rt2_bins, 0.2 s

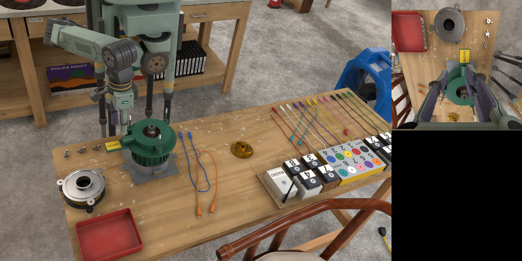R 581 -223 244, 0 0 -100, -100 0 0, 38. Base. Camera 1357 -430 998, -62 38 -69, 41 90 13

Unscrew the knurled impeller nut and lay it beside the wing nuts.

0 118 168 136 128 128 102 173 128 128 128
